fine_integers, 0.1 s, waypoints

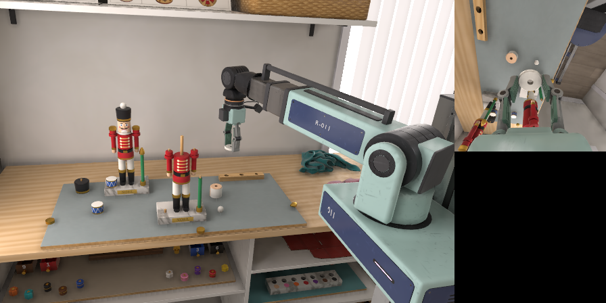R 285 -519 251, -1 0 -100, -26 97 0, 45. Base. Camera 585 594 705, -23 -89 -38, -97 23 6
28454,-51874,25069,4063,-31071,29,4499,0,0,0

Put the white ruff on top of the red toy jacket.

33757,-50680,28289,3946,-31170,66,3518,0,0,0
